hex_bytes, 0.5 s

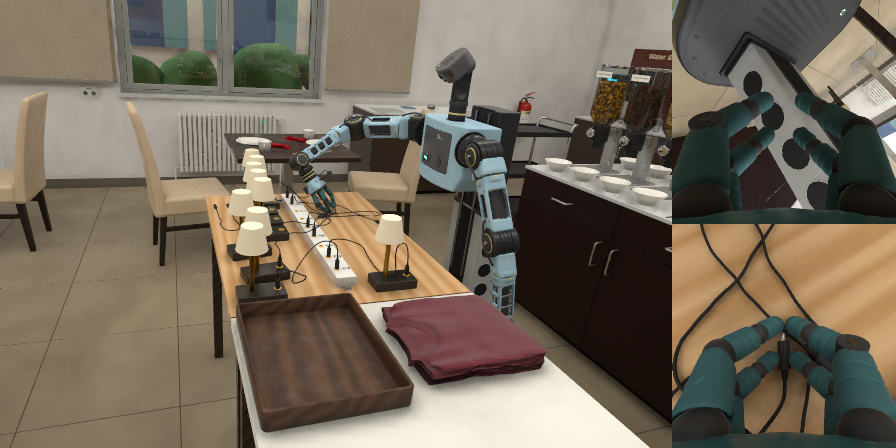R 18 636 1856, 61 77 -18, -28 0 -96, 0, tips 19 -8 130, 19 9 130, -19 12 131, -19 -12 131. L 583 992 1542, -12 63 76, -78 -53 32, 17, tips 19 17 131, 19 -17 131, -19 -16 131, -19 17 131. Base. Camera 1465, 2 36 93, 100 -7 0

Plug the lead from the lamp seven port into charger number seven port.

8BE801726800800800F8F8008008008008008008007EB7FE8008207F9800800800800800800D79800800800800800800800800800800800800800800800
